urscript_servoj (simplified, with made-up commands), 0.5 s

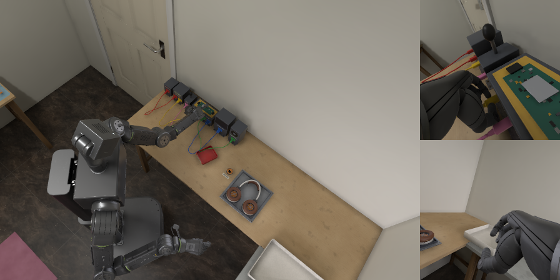R joints -17 28 1 130 -2 -42 58, 479 -269 204, 62 24 -75, 76 -42 50, 14, tips 14 20 91, 14 58 92, 5 37 62, -8 34 55, -18 33 50. L joints 38 9 46 50 -59 -72 108, 479 575 30, 25 20 -95, 70 -72 3, 4, tips 14 -29 90, 15 -53 92, 5 -38 53, -8 -37 47, -18 -35 43. Torso joints 819. Base. Camera 376 -511 1700, 10 46 -88, 99 -9 7
right: servoj([-0.3028, 0.4858, 0.0248, 2.2726, -0.0434, -0.7293, 1.0180])
right: rq_move(209)
right: set_thumb([0.014, 0.020, 0.091])
right: set_index([0.014, 0.058, 0.092])
right: set_middle([0.005, 0.037, 0.062])
right: set_ring([-0.008, 0.034, 0.055])
right: set_little([-0.018, 0.033, 0.050])
left: servoj([0.6611, 0.1641, 0.8098, 0.8700, -1.0368, -1.2616, 1.8890])
left: rq_move(242)
left: set_thumb([0.014, -0.029, 0.090])
left: set_index([0.015, -0.053, 0.092])
left: set_middle([0.005, -0.038, 0.053])
left: set_ring([-0.008, -0.037, 0.047])
left: set_little([-0.018, -0.035, 0.043])
set_torso([0.819])
set_base([0.000, 0.000, 0.0000])

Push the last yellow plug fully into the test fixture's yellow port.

right: servoj([-0.3020, 0.4861, 0.0246, 2.2719, -0.0428, -0.7297, 1.0180])
right: set_ring([-0.008, 0.034, 0.054])
right: set_little([-0.018, 0.033, 0.049])
left: servoj([0.5494, 0.0599, 0.8406, 1.1081, -0.9787, -1.1991, 1.8972])
left: rq_move(214)
left: set_thumb([0.015, -0.020, 0.090])
left: set_index([0.015, -0.055, 0.092])
left: set_middle([0.005, -0.037, 0.061])
left: set_ring([-0.008, -0.034, 0.052])
left: set_little([-0.018, -0.033, 0.048])
set_base([0.000, 0.000, 0.0002])
